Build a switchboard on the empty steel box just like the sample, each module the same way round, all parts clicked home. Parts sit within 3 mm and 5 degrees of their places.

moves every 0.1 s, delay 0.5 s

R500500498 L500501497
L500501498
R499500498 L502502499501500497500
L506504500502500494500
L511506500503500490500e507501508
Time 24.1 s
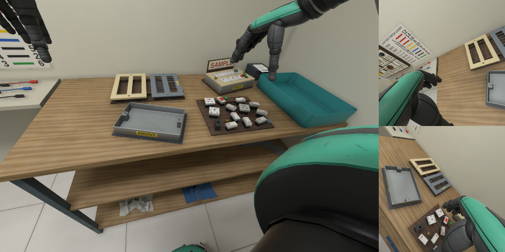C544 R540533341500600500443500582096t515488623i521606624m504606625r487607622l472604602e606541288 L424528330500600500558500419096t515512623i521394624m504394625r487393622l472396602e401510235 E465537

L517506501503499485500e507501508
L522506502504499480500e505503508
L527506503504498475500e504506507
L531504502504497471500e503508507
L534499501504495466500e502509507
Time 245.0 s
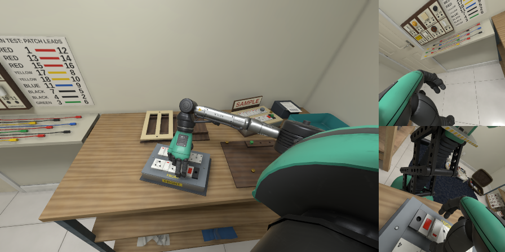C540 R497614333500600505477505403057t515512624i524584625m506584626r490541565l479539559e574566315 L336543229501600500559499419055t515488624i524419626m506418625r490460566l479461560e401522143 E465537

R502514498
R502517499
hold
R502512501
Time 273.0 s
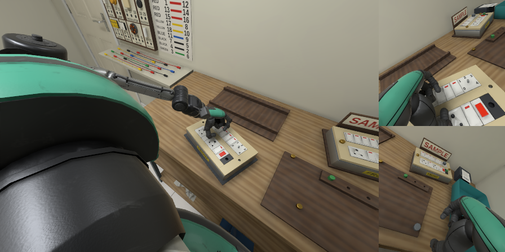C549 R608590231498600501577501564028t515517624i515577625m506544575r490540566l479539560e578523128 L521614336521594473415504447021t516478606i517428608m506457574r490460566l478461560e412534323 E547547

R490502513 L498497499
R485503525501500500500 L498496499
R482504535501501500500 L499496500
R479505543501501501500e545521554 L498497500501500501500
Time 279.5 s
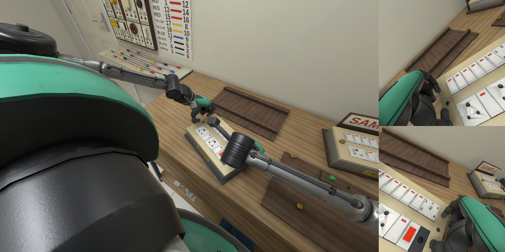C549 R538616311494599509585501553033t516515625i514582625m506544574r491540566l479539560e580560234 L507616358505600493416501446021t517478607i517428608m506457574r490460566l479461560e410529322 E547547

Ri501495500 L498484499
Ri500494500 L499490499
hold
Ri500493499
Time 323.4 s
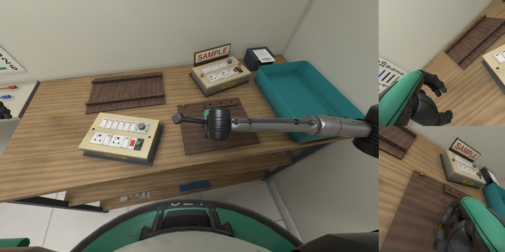C557 R514614322499600499515501599003t518533606i519558608m506543568r490541560l479540555e596557281 L364582305501600501504501400036t515479625i524427625m507428625r490459566l478461560e376521194 E498553

R456497493
R452497493e452506517
R451496492e451503514
R451496492501500501500e452503510
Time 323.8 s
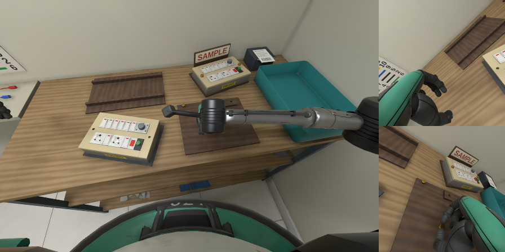C557 R507609321499600499515501599003t518533606i519558608m506543568r490541560l479540555e587557287 L364582305501600501504501400036t515479625i524427625m507428625r490459566l478461560e376521194 E498553

R453496492e453502506
R458498492e458501503
R465498493
R472502494
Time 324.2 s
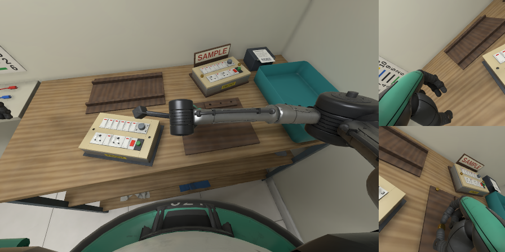C557 R491607319499600498515502599003t518533606i519558608m506543568r490541560l479540555e573560292 L364583305501600501504501400036t515479625i524427625m507428625r490459566l478461560e376521195 E498553

R478508495500500501500 L500501498
R485512495
R491514496500500501500
R496511497
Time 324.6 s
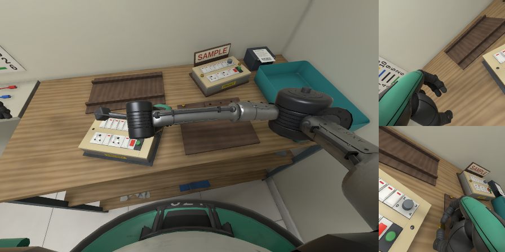C557 R470605316499600499515501599003t518533606i519558608m506543568r490541560l479540555e550561295 L364582305501600501504501400036t515479625i524427625m507428625r490459566l478461559e376521194 E498553

R499506498
hold
hold
R503508501501500499500
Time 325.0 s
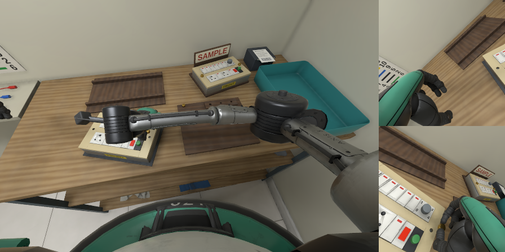C557 R461608314498600499515501599003t518533606i519558608m506543568r490541560l479540555e544563293 L364582305501600501504501400036t515479625i524427625m507428625r490459566l478461560e376521194 E498553

R505515503502500497500
R504515502
R501510500
R501508498
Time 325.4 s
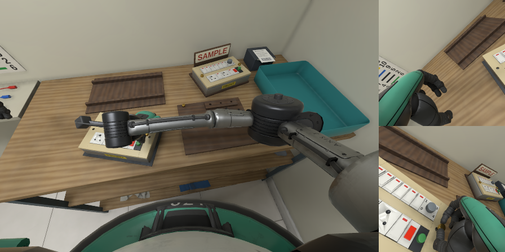C557 R461611314498600499515502599003t518533606i519558608m506543568r490541560l479540555e543563293 L364582305501600501504501400036t515479625i524427625m507428625r490459566l478461560e376521194 E498553

R501506498
R501505498
hold
hold
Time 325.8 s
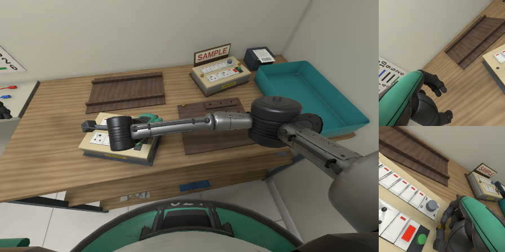C557 R462616315500600500515500599003t518533606i519558608m506543568r490541560l479540555e544565292 L364582305501600501504501400036t515479625i524427625m507428625r490459566l478461560e376521194 E498553

hold
R501501498e500496502
R501497498t499502499m500501499l500501499
R500494499r500501499
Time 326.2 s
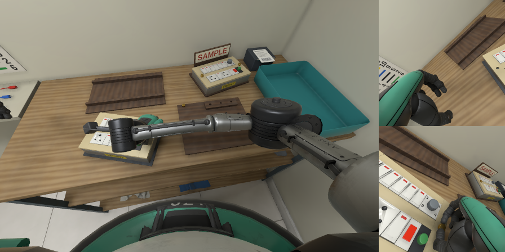C557 R462616315500600501515499599003t518532606i519558607m506543568r490541560l479540555e544565292 L364582305501600501504501400036t515479625i524427625m507428625r490459566l478461560e376521195 E498553

R500492499
Rt500501499
Rm500500501l500499501
Rr500499501
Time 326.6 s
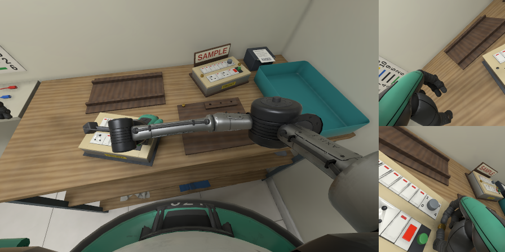C557 R462616315500600500515500599003t518532607i519558608m506544568r490541560l479540555e544564292 L364583305501600501504501400036t515479625i524427625m507428625r490459566l478461560e376521194 E498553

hold
hold
R500505499
R500508499
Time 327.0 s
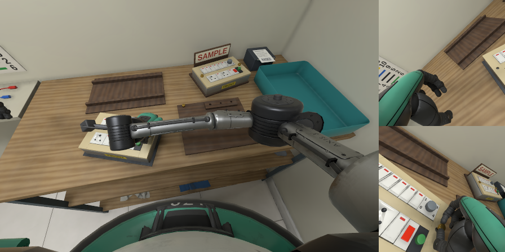C557 R462614315500600500515500599004t518532607i519558608m506544567r490542560l478541554e544564293 L364583305501600501504501400036t515479625i524427625m507428625r490459566l478461560e376521195 E498553

R500509498
R500507498
R501505498
hold
hold
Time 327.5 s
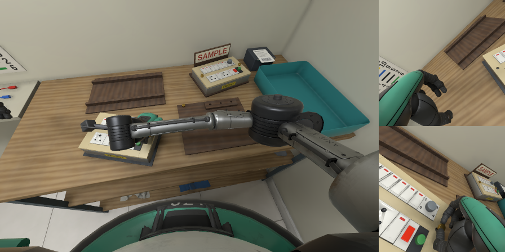C557 R462614315500600500515500599004t518532607i519558608m506544568r490541560l478540555e544564292 L364583305501600501504501400036t515479625i524427625m507428625r490459566l478461560e376521194 E498553

R501501499
R501497499t499502498m500500499r500501499l501501499
R500494499
R500492498t499502499
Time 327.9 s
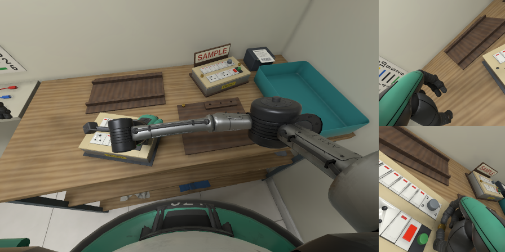C557 R462617315500600501515499599004t518532607i519558607m506544568r490541560l478540555e544565292 L364583305501600501504501400036t515479625i524427625m507428625r490459566l478461560e376521195 E498553

R500495498t500501499
Rm500500501
Rr499499501l500500501
hold
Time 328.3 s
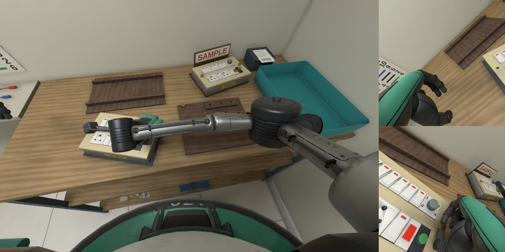C557 R462616315500600500515500599004t518532607i519558608m506544567r490542560l479540554e544564292 L364583305501600501504501400036t515479625i524427625m507428625r490459566l478461560e376521194 E498553

hold
R500505499
R500509498
R501510498
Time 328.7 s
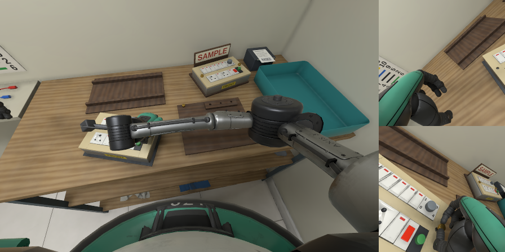C557 R462614315500600500515500599004t518532607i519558608m506544567r490542560l479541554e544564292 L364583305501600501504501400036t515479625i524427625m507428625r490459566l478461560e376521195 E498553

R501507498
R501504499
R501504499
hold
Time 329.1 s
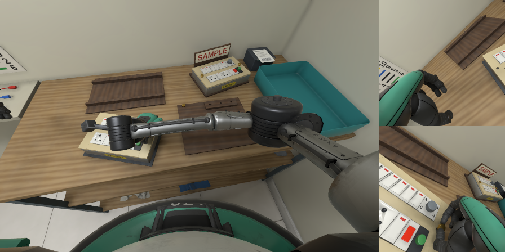C557 R462616315500600500515500599004t518532607i519558608m506544568r490541561l478541555e544565292 L364583305501600501504501400036t515479625i524427625m507428625r490459566l478461560e376521194 E498553

hold
Rt500501500i500498500
Rt500500501i500499500
Rt500499500i500501500
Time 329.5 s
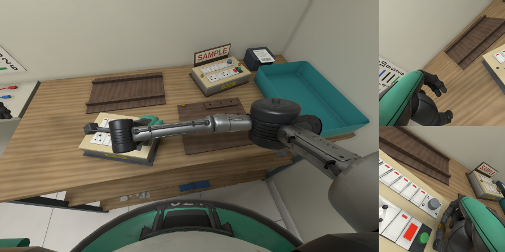C557 R462617315500600500515500599004t518532606i519558608m506544568r490541561l478541555e544565292 L364583305501600501504501400036t515479625i524427625m507428625r490459566l478461560e376521195 E498553

Rt500498500i500502500
Rt500497500i500503500
Rt500496500i500503500
Rt499494500i499507500m500500502r500500502l500500501
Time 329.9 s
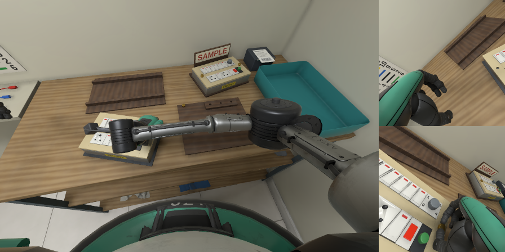C557 R462617315500600500515500599004t518532607i518558608m506544568r490541561l478541555e544565292 L364583305501600501504501400036t515479625i524427625m507428625r490459566l478461560e376521195 E498553

Rt499496500m500499504r500499503l500499503
Rt499499500m500499505l501498503
Rr500499503l501499503
R500500499m500500502
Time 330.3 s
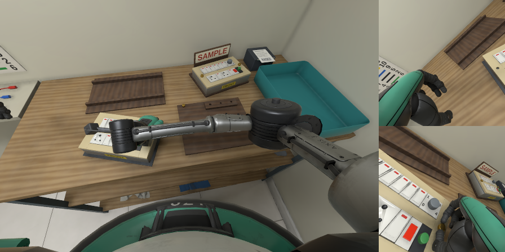C557 R462617315500600500515500599007t518530607i519561608m506544568r490541561l478541555e544566292 L364583305501600501504501400036t515479625i524427625m507428625r490459566l478461560e376521194 E498553

R500499499m500500501r500500502
R500495499l500500501
R500490498m500500501e501493504
R500490492500500501500
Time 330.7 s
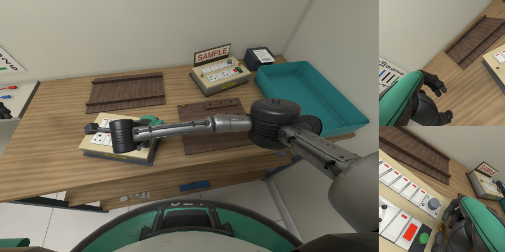C557 R462617315500600500515500599014t517526607i518567608m506543573r490540564l479539558e544566292 L364583305501600501504501400036t515479625i524427625m507428625r490459566l478461560e376521194 E498553

R499495482
R498501480
R498506487
R499510495
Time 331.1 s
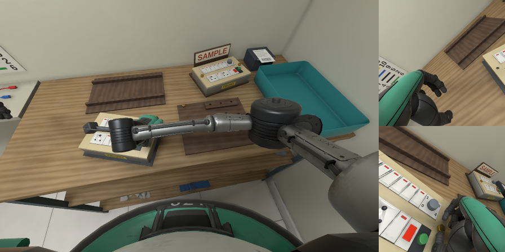C557 R462616315500600500515500599014t517526607i518567608m506543574r490540566l479539559e544565292 L364583305501600501504501400036t515479625i524427625m507428625r490459566l478461560e376521194 E498553

R500511499
R501511499
R501514498i499502501
R501514498
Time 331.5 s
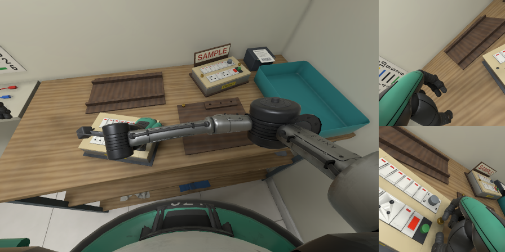C557 R461614310499600500515500599014t517526607i518567608m506543574r490540566l478539560e543565292 L364583305501600501504501400036t515479625i524427625m507428625r490459566l478461560e376521195 E498553

R501513497i499503504
hold
Ri499504506
Ri498504507
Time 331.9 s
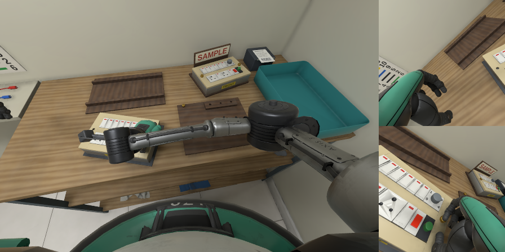C557 R461617310499600502515499599013t517526607i518566605m506543574r490540566l478539560e543567291 L364582305501600501504501400036t515479625i524427625m507428625r490459566l478461560e376521195 E498553

R501508498i498505508
R501501498i498506508
R501494498i498506507e500494504
R500490498
R499487498
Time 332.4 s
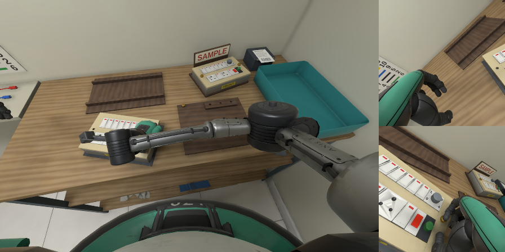C557 R461617310498600503515498599013t517526607i518566604m506543574r490540566l478539560e543567291 L364583305501600501504501400036t515479625i524427625m507428625r490459566l478461560e376521195 E498553

R496488494i501498498
R492490490i501496496
R487492487
R486494486
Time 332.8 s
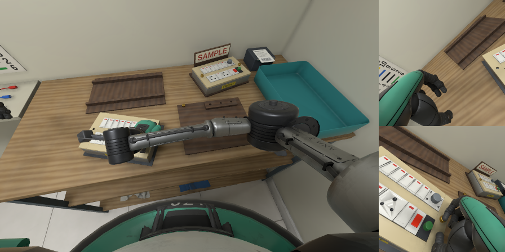C557 R461615309499600501515499599015t517526607i516570611m506543574r490540566l478539560e543565292 L364583305501600501504501400036t515479625i524427625m507428625r490459566l478461560e376521195 E498553

R488497488
R492500491i500500499
R494503493
R496506494
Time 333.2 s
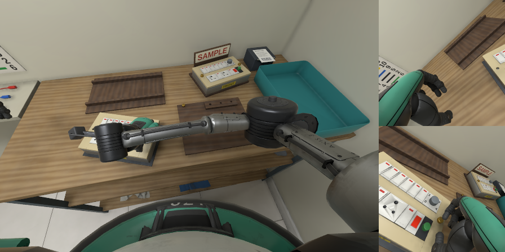C557 R459610308499600500515500599015t517526607i517569610m506543574r490540566l478539560e540564292 L364582305501600501504501400036t515479625i524427625m507428625r490459566l478461560e376521194 E498553

R498508496
R499511498
R500513499
R500514499e502501500
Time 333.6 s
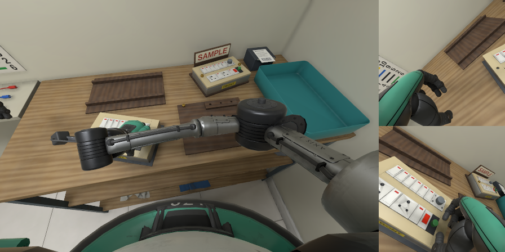C557 R454609303499600500515500599014t517526607i517568608m506543574r490540566l478539560e534565290 L364582305501600501504501400036t515479625i524427625m507428625r490459566l478461560e376521194 E498553

R501513499e502500500
R501512499e502502499
R501512498i500501502e503507497
R500513497e503508496
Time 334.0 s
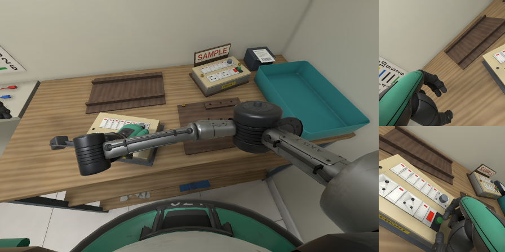C557 R453612302500600500515500599014t517526607i517568607m506543574r490540566l478539560e534566289 L364582305501600501504501400036t515479625i524427625m507428625r490459566l478461560e376521194 E498553

Ri499502505
hold
Ri499502507
Ri499503507
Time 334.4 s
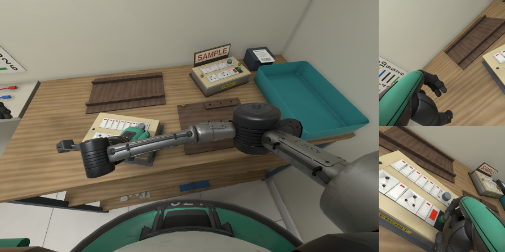C557 R453616303499600501515499599013t517526607i518567605m506543574r490540566l478539560e534566289 L364583305501600501504501400036t515479625i524427625m507428625r490459566l478461560e376521195 E498553

Lt500501500i500498501m500501500
Ri499504507 Lt500508501i498490502m499508496
Ri498504508 Lt500520501i496479501m498522479
Lt500528499i495473498m499527459
R501513497i498505508 Lt500525497i494478496m501519460
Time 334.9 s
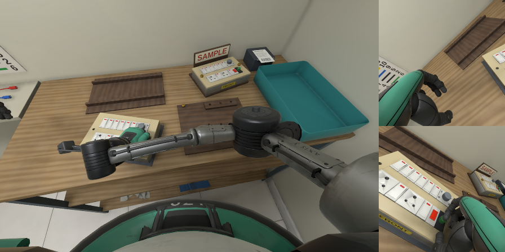C557 R453616303498600503516497599013t517526607i518566605m506543574r490540566l478539560e534568288 L364583305501600501504501400036t515479625i524427625m507428625r490459566l478461560e376521195 E498553

Li495488497
Lm501500489
Ri498506508 Lm500500495
Ri498507508 Lt500501500m500500496
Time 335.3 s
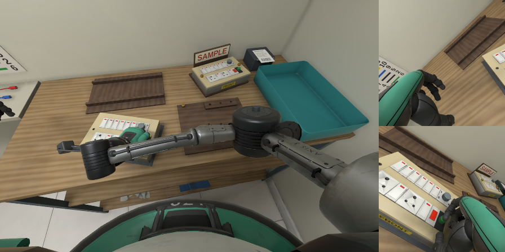C557 R452615303498600503516497599013t517526607i518566606m506543574r490540566l478539560e533568288 L364583305501600501504501400049t515492626i521412627m504445612r490459566l478461560e376521195 E498553

Lm500500498
R501510497 Lt500488502i499511502
R501503497i498508507 Lt500484501i499517499
R501492498 L503502501t500485498i500516496
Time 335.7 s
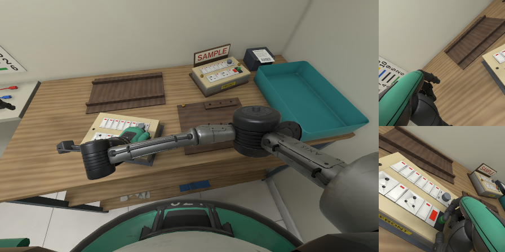C557 R453615303498600503515497599013t517526607i518566607m506543574r490540566l478539560e534568288 L364582305501600501504501400071t515511623i516395624m506456576r490459566l478461560e376521195 E498553

R502478499i498508505 L510503504t500490492i500511489
R507468501 L520505508500501500500t500489485i501511484
R515465504i501496496e513479516 L530508511t501490486i501511488
R525472507499499499500i502494494e525475519 L540510515500502500500t501489490i501510494
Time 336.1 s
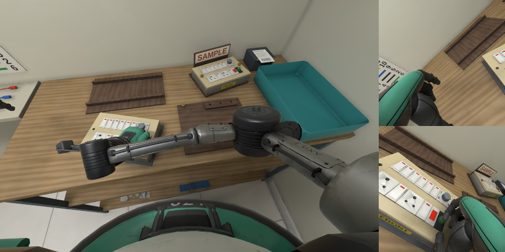C557 R453615303498600503515498599013t517526607i517566608m506543574r490540566l478539560e534568288 L364583305501600501504501400062t515506624i515401625m506457574r490459566l478461560e376521195 E498553

R534482511499498499500e536474519 L546512518500502500500t501488495i501510498
R542490513i501498498e547478515 L549512520500502500500t501492498i501506500
R548494515499498500500i500499499e554484510 L550513520500502500500t501497499i501504500
R552494516e559489503 L551512521500502500500
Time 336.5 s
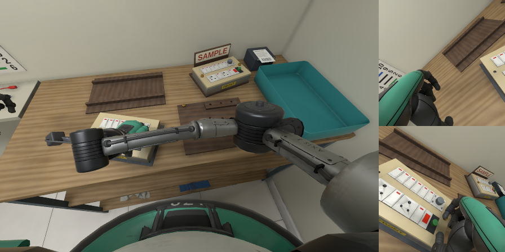C557 R456603303499600501515500599017t517526607i516573613m506543574r490540566l478539560e536563291 L372584308501600501503501400032t515487611i516423609m506457574r490459566l478461560e375520197 E498553

R553494517500498500500 L550513520500502500500i500501500
R552494517500498500500 L550512520501502500500t500497500
R552495516499498499500 L550513520501502500500t500501500i500501499
R552494516499498499500e556487483 L550512520500502500500t500498499i501504498m500500498r500500498l500500499
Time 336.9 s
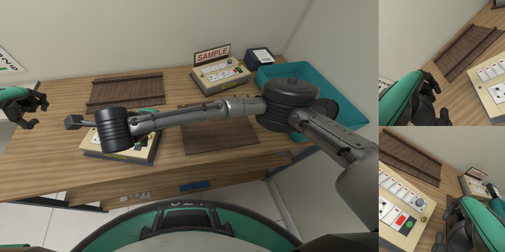C557 R472597308499600500513500599014t517526607i517568608m506543574r490540566l478539560e553555297 L391589317501600500500500400018t517476606i517432608m506457574r490459566l478461560e372523208 E498553

R552494516500498499500e554485479 L550513520500502500500t500501500i500501500m500499500r500501500l501500500
R553494515500498500500e552486473 L550513520500502500500t500497500i500502500m500500499r500500499
R553494513e549491468 L550513520500502500500t500498501i499498501m500500501r500500501l500500501
R554494510500498500500 L550512520500502500500e521520557
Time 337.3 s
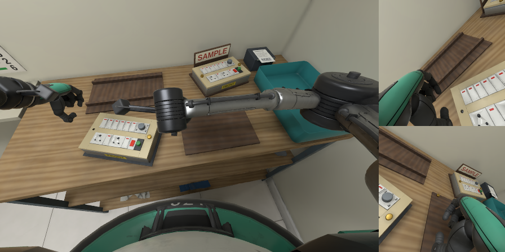C557 R493595316499600499510501600014t517526607i517568608m506543574r490540566l478539560e577551294 L412594326501600500497500400016t517475606i517433608m506457574r490459566l478461560e369529225 E498553

R554494506 L550512520501502500500
R555494503500498500500 L549511520501502500500
R555494500 L550513519501502500500
R555493497500498500500 L550512520501502500500
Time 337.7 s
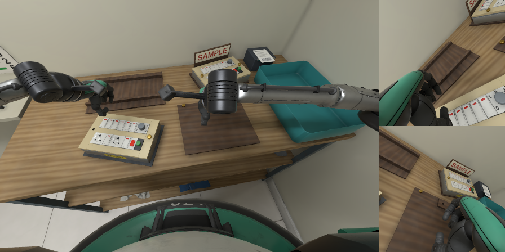C557 R512592322499600499507501600014t517526607i517568608m506543574r490540566l478539560e594547287 L430598334501600500494500400015t517475606i518435607m506456573r490460566l479461559e371535240 E498553

R555493494 L550512520500502500500e541515544
R555494492500499499500 L549512520500502500500e544512541
R555494491500499499500 L549512520501502500500e546512536
R555493490500499500500 L545512518501502500500e545512530
